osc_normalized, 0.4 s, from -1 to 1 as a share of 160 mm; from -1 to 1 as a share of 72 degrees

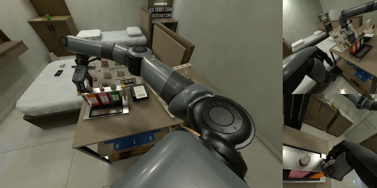R 629 -48 165, 0 -1 -100, -62 79 -1, 29, tips 17 24 123, 26 70 124, 6 69 124, -13 40 66. L 617 357 303, -16 -30 -94, -68 72 -12, 12, tips 17 -26 124, 25 -67 125, 6 -44 75, -13 -40 66. Base. Head -38 48. Camera 113 -47 565, 53 -41 -74, -61 -79 0

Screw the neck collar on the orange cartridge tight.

[0.002, -0.005, -0.003, 0.002, -0.005, -0.504, 0.75, 0.008, 0.031, -0.011, -0.001, -0.018, -0.006, 0.000, -0.012, -0.005, 0.000, 0.000, -0.013, 0.000, 0.000, 0.000, 0.000, 0.000, 0.000, 0.74, 0.000, 0.000, 0.000, 0.000, 0.000, 0.000, 0.000, 0.000, 0.000, 0.000, 0.000, 0.000, 0.000, 0.000, 0.000, 0.000, 0.000]
